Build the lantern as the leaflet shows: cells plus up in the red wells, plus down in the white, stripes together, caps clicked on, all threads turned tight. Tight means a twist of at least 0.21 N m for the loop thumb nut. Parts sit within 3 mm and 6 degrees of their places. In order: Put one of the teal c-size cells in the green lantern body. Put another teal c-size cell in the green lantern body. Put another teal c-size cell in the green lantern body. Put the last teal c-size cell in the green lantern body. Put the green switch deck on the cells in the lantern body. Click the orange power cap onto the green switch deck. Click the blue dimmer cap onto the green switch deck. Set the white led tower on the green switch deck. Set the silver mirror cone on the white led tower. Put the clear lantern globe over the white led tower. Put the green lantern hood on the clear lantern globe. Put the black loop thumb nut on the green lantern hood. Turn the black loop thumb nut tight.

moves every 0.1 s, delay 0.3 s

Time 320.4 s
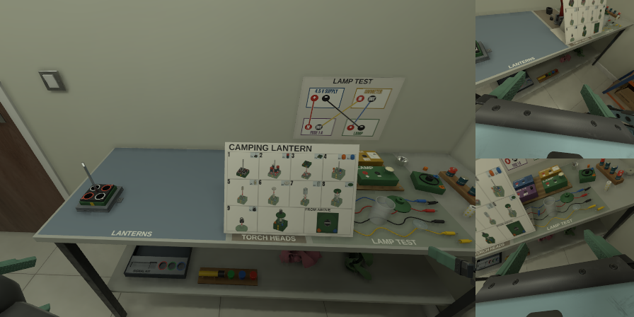C535 R614603312513561578599500483110e629593199 L408608300559553561571504429110e394601195

hold
hold
B506502500
B519505500
B533508501
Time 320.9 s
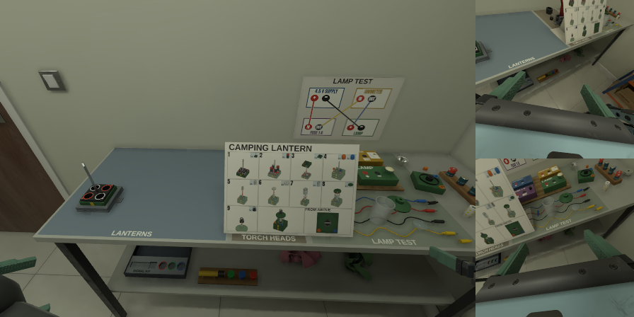C535 R614603312514561578598500482110e629593199 L408608300559553561571504429110e394601195

B544511502
B552513502
B557514502
B557514502
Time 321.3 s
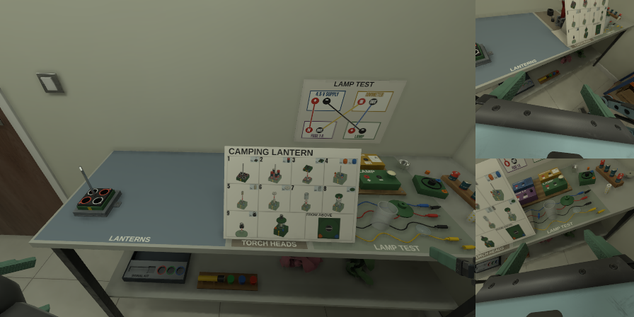C535 R614603312514561578598500482110e629593200 L408608301559553561571504429110e394601196

B553513502
B546512501
B536509501
B524506501
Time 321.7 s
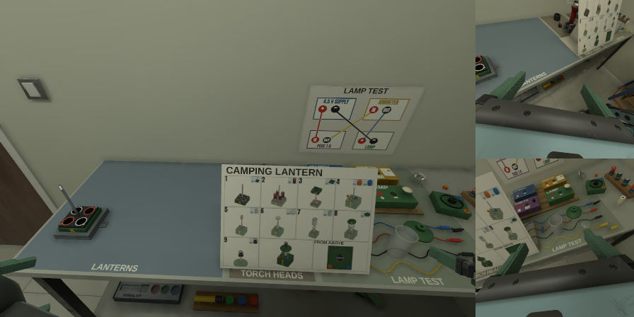C535 R614603312514561578598500482110e629593199 L408608300559553561571504429110e394601195

B510502501
B503498500
B504493500
B508487500
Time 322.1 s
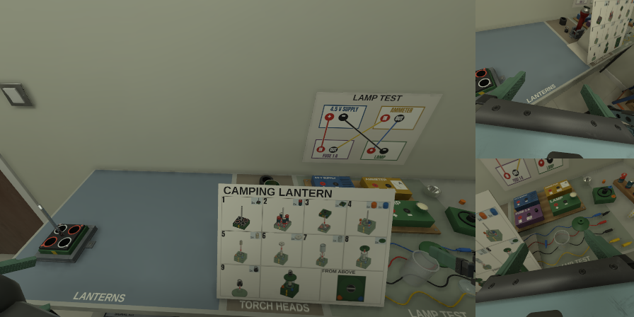C536 R614604312514562577598500482110e629593198 L408608300559553561570503429110e394600194

B513482500
B517477500
B520473500
B522470500
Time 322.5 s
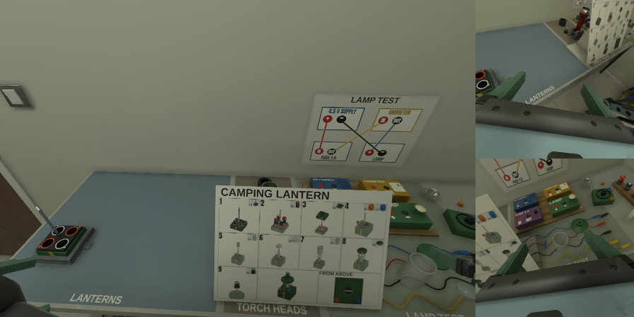C535 R615603312514561578598500482110e630593200 L408608301559553561570503429110e395601195

B524468501
B525466501
B526464500
B526464500
